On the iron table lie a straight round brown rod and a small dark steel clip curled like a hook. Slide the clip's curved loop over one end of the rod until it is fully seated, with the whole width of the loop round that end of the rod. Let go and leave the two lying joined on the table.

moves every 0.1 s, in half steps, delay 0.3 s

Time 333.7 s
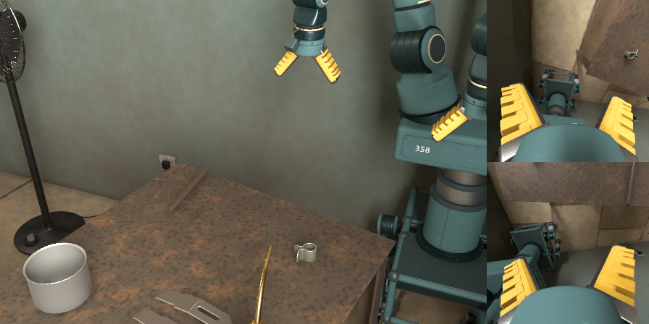C531 R536611529500600500408500539087e586522584 L601612449500600500408500539087e670533488

hold
R498508492500508496500
R495520482502518490493
R491538466501532481500
R488554452502546474494
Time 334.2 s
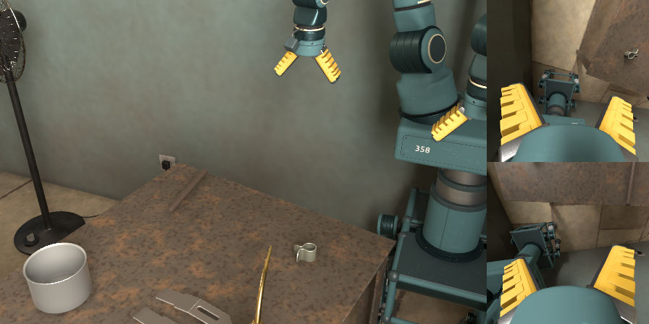C531 R536611529501600500409501541087e585522584 L601612449500600500408500539087e670533488

R484564443502556470500
R484568439503560467494
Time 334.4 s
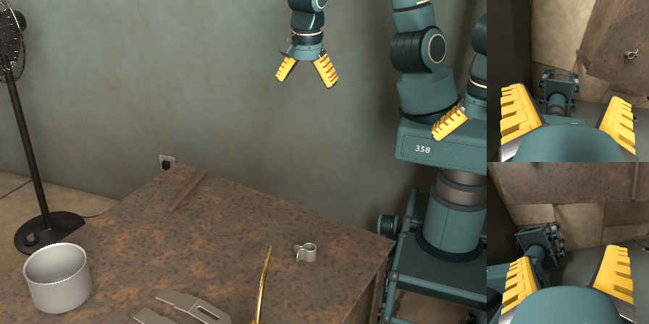C531 R535615525507600500414506551081e580523579 L601612449500600500408500539087e670533488

R485570436503562467500
R485570436503562467494
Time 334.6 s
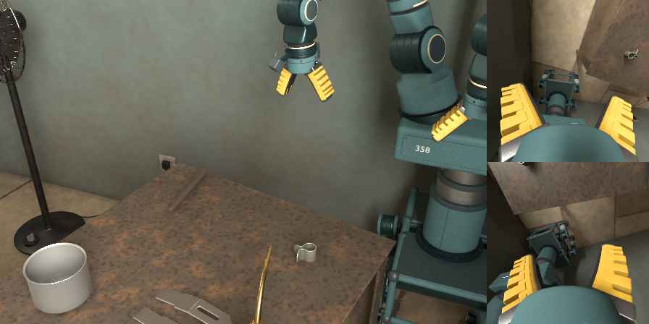C531 R534621519518598499427514567076e571526572 L601612449500600500408500539087e670533488

R483570437502564465500
R483570437502564465494
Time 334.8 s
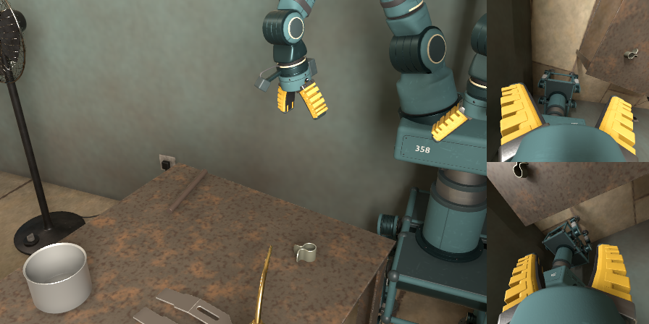C531 R532629513530595495446521582071e563531565 L601612449500600500408500539087e670533488

R483570437502564465500
R485570436502562465494
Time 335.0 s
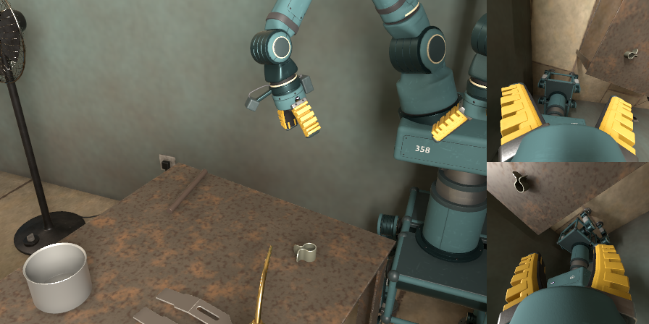C531 R530636506540591488469525592066e555537558 L601612449500600500408500539087e670533488

R485570436502562465500
R482572435502564465493
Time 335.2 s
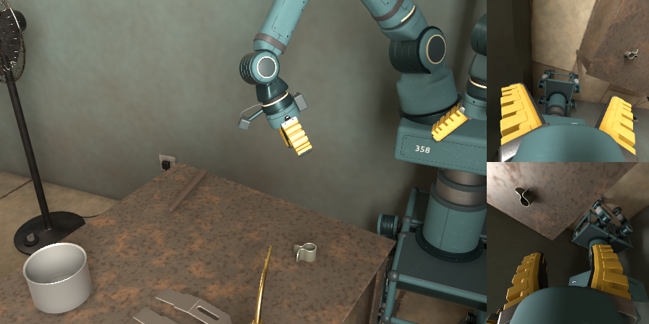C531 R529644499548586480495526596061e548544553 L601612449500600500408500539087e670533488

R482570435503566467500
R483568437503564467494
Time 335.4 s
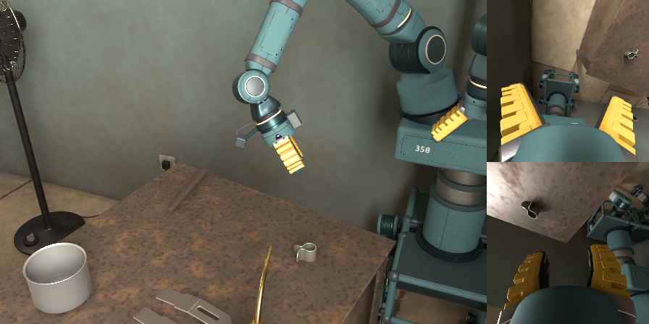C531 R527651492553579470519524595056e542551548 L601612449500600500408500539087e670533488

R485564440502560470500
R485562445500556470497
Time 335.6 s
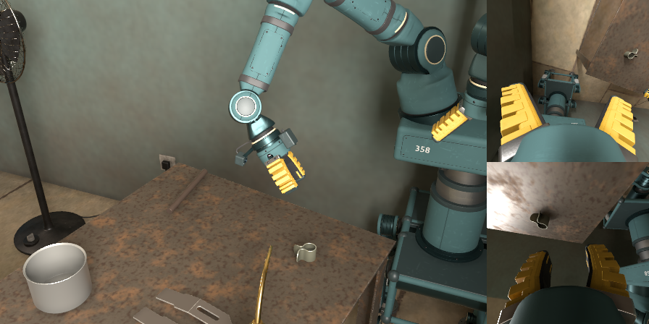C531 R525659485554573458544518588051e537559545 L601612449500600500408500539087e670533488

R487546457500544478500
R491530471502532486500
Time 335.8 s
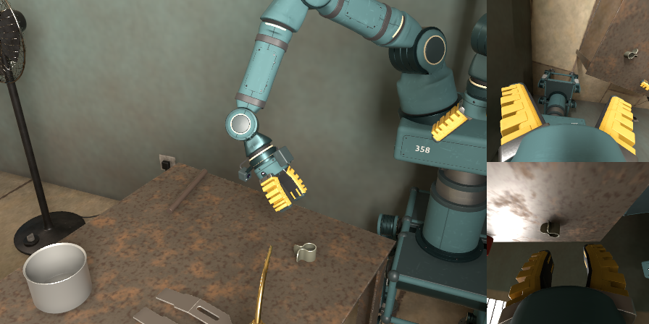C531 R524666479552567448564510576046e534567543 L601612449500600500408500539087e670533488

R495516482501518493500
hold
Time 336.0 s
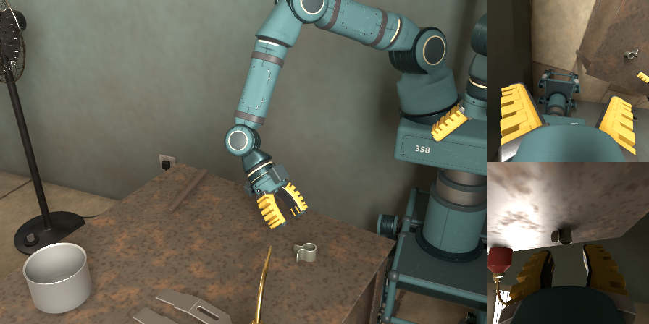C531 R522672474549563439577503564045e531573542 L601612449500600500408500539087e670533488

hold
hold
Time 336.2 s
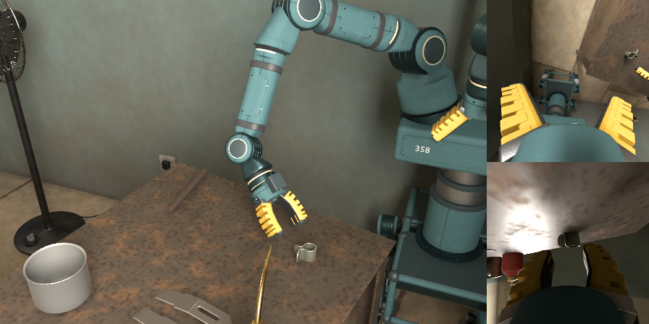C531 R522674472546562436581500558045e530575541 L601612449500600500408500539087e670533488

R500502500500502500488
R505512493
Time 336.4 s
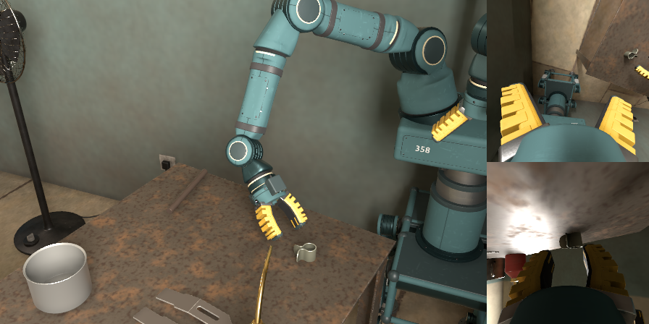C531 R522674471546562436581500558045e530575541 L601612449500600500408500539087e670533488

R509524486500502500477
R511530483500502500500
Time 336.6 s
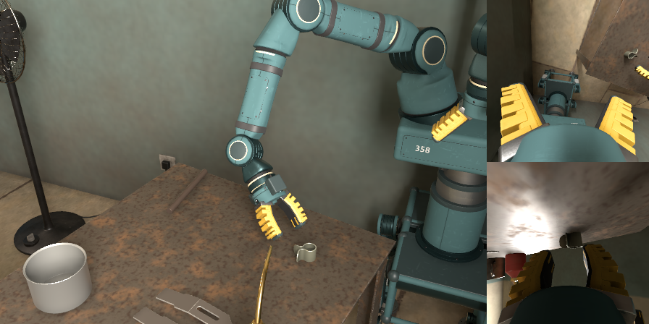C531 R522674471545562436582500558045e530575541 L601612449500600500408500539087e670533488

R512530485500504500500
R510520488
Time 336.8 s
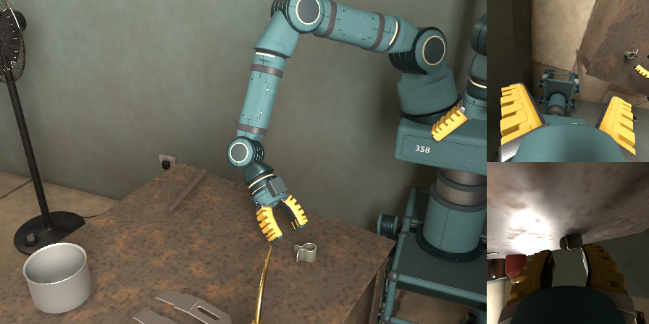C531 R523676470545562435582500557025e530577540 L601612449500600500408500539087e670533488

R506514495
R503510494
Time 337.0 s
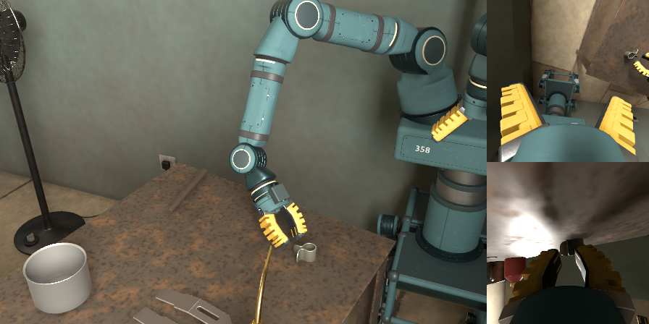C531 R524679468544562435583500556023e529580539 L601612449500600500408500539087e670533488

R503508494500500500476
R503504496
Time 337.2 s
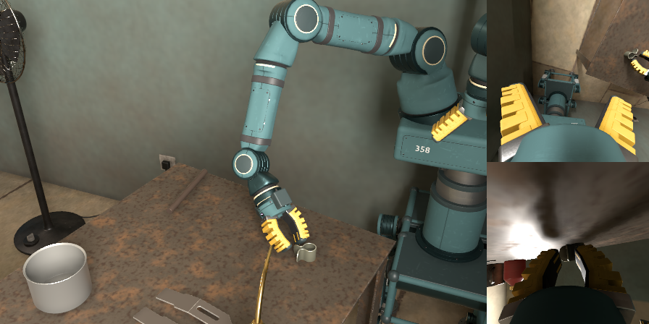C531 R525681468544562435583500556023e529581539 L601612449500600500408500539087e670533488

hold
hold
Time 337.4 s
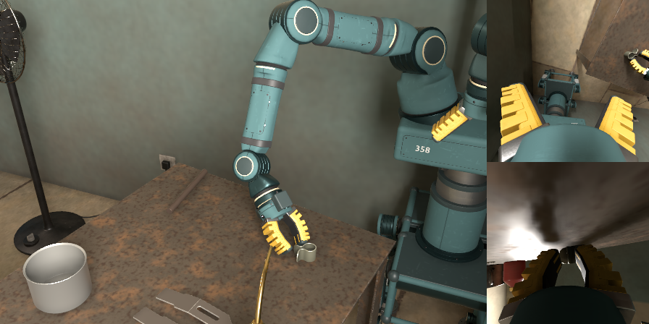C531 R525682467544562435583500556023e529582538 L601612449500600500408500539087e670533488

hold
hold
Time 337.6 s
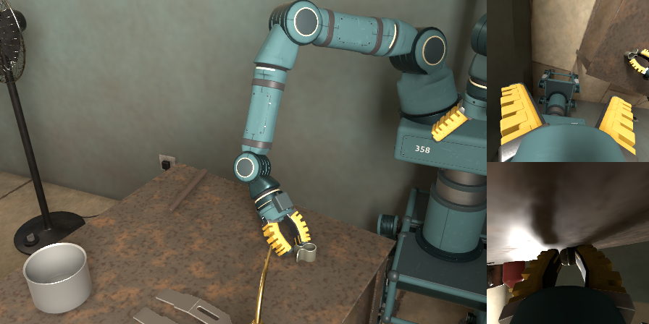C531 R525682467544562435583500556019e529582538 L601612449500600500408500539087e670533488

R500498500
R500482500
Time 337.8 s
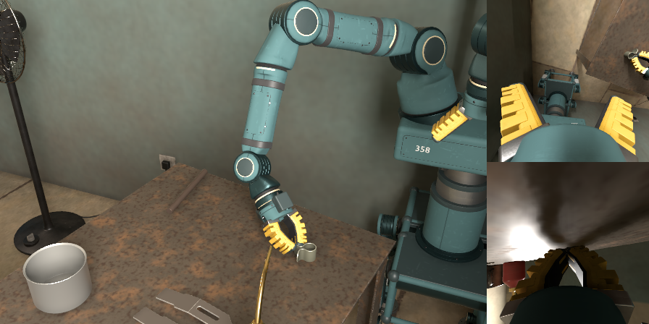C531 R525682467544562435583500556000e529582538 L601612449500600500408500539087e670533488

R496464502500496504500
R480458510500484518500
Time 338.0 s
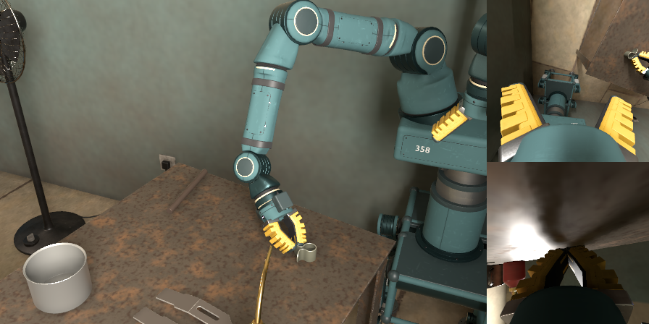C531 R525682467544562435583500556000e529582538 L601612449500600500408500539087e670533488

R464464517502470530500
R448474525503460541500
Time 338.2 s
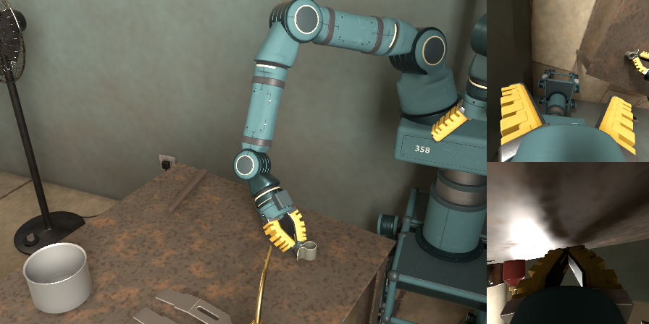C531 R525678467544562435583501556000e530578539 L601612449500600500408500539087e670533488

R441484529505452549500
R435486532505448554500
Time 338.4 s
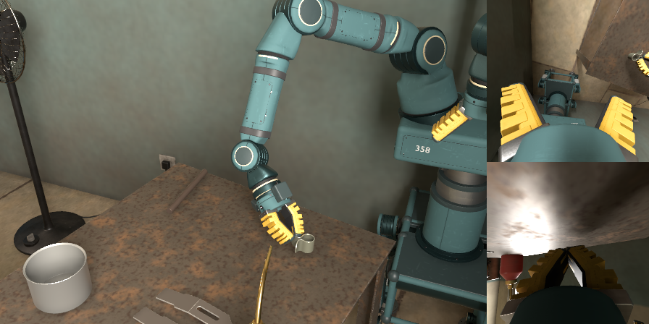C531 R521674469543567440576509565000e532574538 L601612449500600500408500539087e670533488

R434486530505448554500
R434488530504450555500
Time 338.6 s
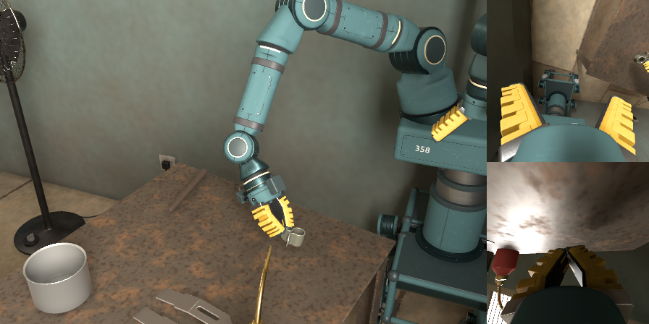C531 R515673472540575448561520576000e533572537 L601612449500600500408500539087e670533488

R433490532504450555500
R436492533505450554500
